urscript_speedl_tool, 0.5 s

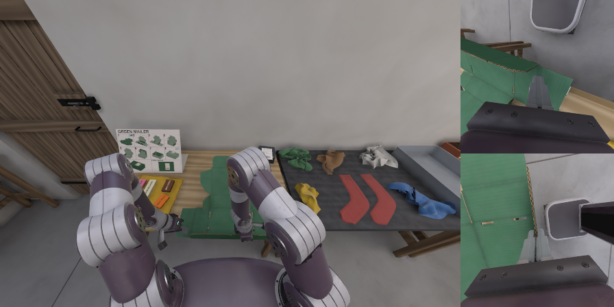R 86 781 260, 21 98 0, 3 -1 -100, 6. L -220 789 285, 44 89 9, -90 44 5, 0. Base. Camera 843, 0 69 73, 100 0 0

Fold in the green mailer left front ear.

speedl(in_tool([0.002, 0.000, -0.001, 0.00, 0.00, 0.00]), a=5) # right
rq_move(254) # right
speedl(in_tool([0.030, -0.083, 0.039, -0.02, 0.01, 0.00]), a=5) # left
rq_move(255) # left
set_base([0.000, 0.000, 0.000])
